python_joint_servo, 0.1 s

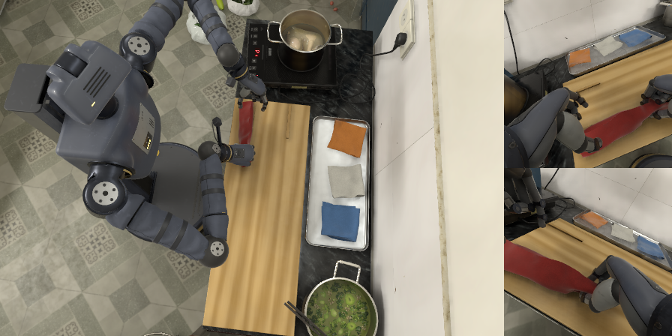R joints 69 22 -96 124 24 -81 109, 417 56 777, 1 31 -95, 100 5 3, 1, tips 16 33 123, 17 52 125, 7 45 63, -10 43 56, -22 42 51. L joints 67 76 -76 135 59 -58 73, 429 206 845, -9 -34 -93, -100 0 10, 45, tips 15 -5 124, 15 -88 125, 6 -44 74, -10 -40 66, -21 -39 60. Torso joints 581. Base. Camera 473 -404 2007, -2 31 -95, 100 9 1
right.servo_j([1.206, 0.388, -1.683, 2.157, 0.424, -1.416, 1.908])
right.gripper.move(0.001)
right.move_thumb(0.016, 0.033, 0.123)
right.move_index(0.017, 0.052, 0.125)
right.move_middle(0.007, 0.045, 0.063)
right.move_ring(-0.010, 0.043, 0.056)
right.move_little(-0.022, 0.042, 0.051)
left.servo_j([1.174, 1.322, -1.332, 2.353, 1.026, -1.004, 1.274])
left.gripper.move(0.045)
left.move_thumb(0.015, -0.005, 0.124)
left.move_index(0.015, -0.088, 0.125)
left.move_middle(0.006, -0.044, 0.074)
left.move_ring(-0.010, -0.040, 0.066)
left.move_little(-0.021, -0.039, 0.060)
torso.move(0.581)
base.move(0.000, 0.000, 0.000)

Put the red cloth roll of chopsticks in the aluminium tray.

right.servo_j([1.205, 0.436, -1.681, 2.187, 0.422, -1.402, 1.896])
right.gripper.move(0.000)
right.move_thumb(0.016, 0.035, 0.123)
right.move_index(0.018, 0.050, 0.125)
right.move_middle(0.007, 0.044, 0.067)
right.move_ring(-0.010, 0.042, 0.059)
right.move_little(-0.021, 0.041, 0.053)
left.servo_j([1.163, 1.282, -1.335, 2.379, 0.965, -1.040, 1.342])
left.gripper.move(0.046)
left.move_thumb(0.016, -0.006, 0.124)
